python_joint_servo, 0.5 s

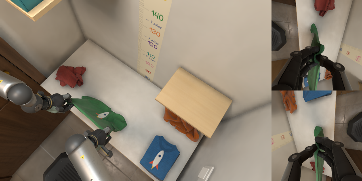R joints 92 35 -107 119 -72 -29 -9, 516 -133 305, 38 1 -92, -92 -1 -38, 0, tips 0 -6 142, 23 4 144, 0 12 147, -23 5 145. L joints 91 34 -106 118 -72 -29 -8, 516 129 305, 38 -1 -92, 92 0 38, 0, tips 0 5 143, 23 -3 144, 0 -13 148, -23 -2 144. Torso joints 938. Base. Camera 523 -301 1176, 28 21 -94, 62 -79 1
right.servo_j([1.600, 0.603, -1.860, 2.070, -1.255, -0.500, -0.149])
right.gripper.move(0.000)
right.move_thumb(0.000, -0.006, 0.142)
right.move_index(0.023, 0.004, 0.144)
right.move_middle(0.000, 0.012, 0.147)
right.move_ring(-0.023, 0.005, 0.145)
left.servo_j([1.592, 0.596, -1.851, 2.068, -1.259, -0.505, -0.139])
left.gripper.move(0.000)
left.move_thumb(0.000, 0.005, 0.143)
left.move_index(0.023, -0.003, 0.144)
left.move_middle(0.000, -0.013, 0.148)
left.move_ring(-0.023, -0.002, 0.144)
torso.move(0.938)
base.move(0.000, 0.000, 0.000)

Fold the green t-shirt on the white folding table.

right.servo_j([1.913, 0.573, -1.982, 2.247, -1.244, -0.449, 0.054])
right.move_thumb(0.000, 0.001, 0.139)
right.move_middle(0.000, 0.004, 0.144)
right.move_ring(-0.023, 0.004, 0.144)
left.servo_j([1.915, 0.561, -1.990, 2.245, -1.236, -0.449, 0.066])
left.move_thumb(0.000, -0.002, 0.139)
left.move_index(0.023, -0.002, 0.144)
left.move_middle(0.000, -0.002, 0.144)
left.move_ring(-0.023, -0.001, 0.144)
torso.move(0.936)
